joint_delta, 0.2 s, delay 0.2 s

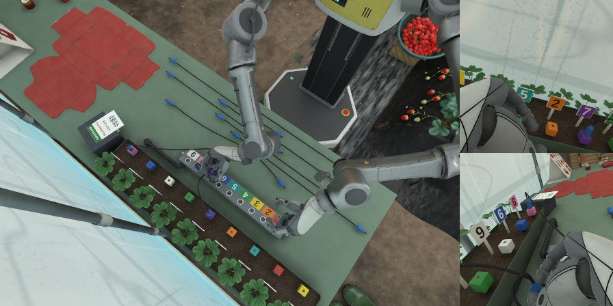R joints 89 10 -103 48 -130 80 -1, 813 -36 885, 76 5 -64, 1 -100 -6, 0, tips 18 40 122, 20 63 123, 7 48 68, -11 46 60. L joints 57 59 -68 95 36 -28 114, 797 195 985, 25 -73 -64, -94 -35 3, 10, tips 17 -32 122, 18 -70 124, 7 -47 80, -11 -44 71. Torso joints 722. Base. Camera 932 191 1817, -23 -23 -95, -63 78 -3

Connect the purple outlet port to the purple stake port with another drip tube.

R496506495503497496500500t503526487i505476485m500499501r500499501 L500500500500500500500501t500500500i500500500m500500500r500500499 B500500500
